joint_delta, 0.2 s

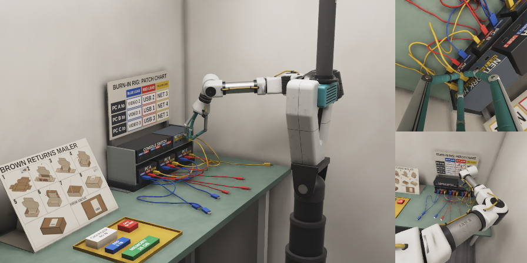R joints 77 56 -81 84 71 -66 19, 730 -425 149, 39 1 -92, 90 20 39, 9, tips 0 -9 199, 13 6 200, -9 3 199. Torso joints 417. Base. Camera -510 1583 781, 50 -83 -25, -86 -51 0

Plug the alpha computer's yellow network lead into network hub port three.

R498491501486495513496505t500517494i477507492m514514495 B500500500
